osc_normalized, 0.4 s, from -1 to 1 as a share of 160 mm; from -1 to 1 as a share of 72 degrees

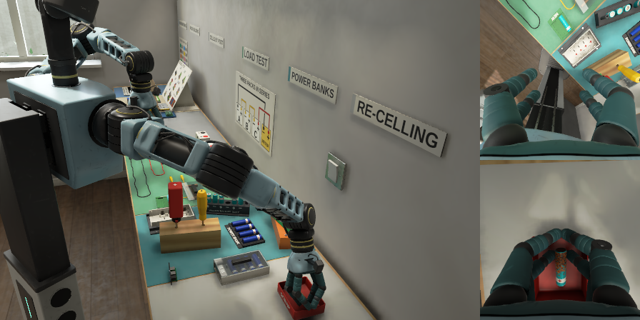R 281 -642 39, -23 -36 -90, -85 52 0, 0, tips 19 -4 131, 19 9 130, -19 17 131, -19 -14 131. L 293 20 331, -1 2 -100, 28 -96 -2, 62, tips 19 39 131, 19 -39 131, -19 -39 131, -19 39 131. Base. Camera -383 -948 762, 70 58 -42, 65 -76 3

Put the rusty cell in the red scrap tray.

[0.000, 0.001, -0.012, -0.021, 0.011, 0.000, 1.00, 0.000, 0.000, 0.000, 0.000, 0.000, 0.000, 0.000, 0.000, 0.000, 0.000, 0.000, 0.000, 0.000, 0.000, 0.000, 0.000, 0.000, 0.000, -0.12, 0.000, 0.000, 0.000, 0.000, 0.000, 0.000, 0.000, 0.000, 0.000, 0.000, 0.000, 0.000, 0.000, 0.000, 0.000]
